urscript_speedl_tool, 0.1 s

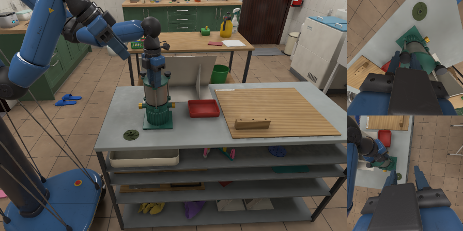R -161 232 656, 54 82 17, 30 0 -95, 49. L -85 423 812, 0 100 0, -68 0 73, 30. Base. Camera 682, -1 59 80, 100 1 0

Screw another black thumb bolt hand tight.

speedl(in_tool([0.000, 0.000, 0.000, 0.00, 0.00, 0.00]), a=5) # right
rq_move(123) # right
speedl(in_tool([-0.002, -0.002, -0.003, 0.00, -0.01, 1.81]), a=5) # left
rq_move(255) # left
set_base([0.000, 0.000, 0.00])
